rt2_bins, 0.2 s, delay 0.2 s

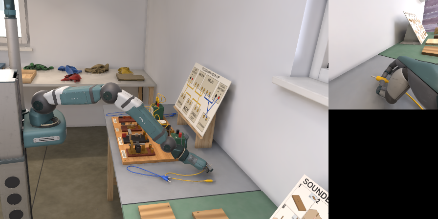R 769 -399 27, 74 16 -65, 23 -97 2, 1, tips 18 35 106, 18 56 108, 7 45 61. Base. Camera 38 -1443 755, 39 86 -33, 92 -39 7

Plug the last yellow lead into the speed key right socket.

0 128 128 130 128 128 128 255 128 128 128 128 128 128 128 128 128 128 128 128
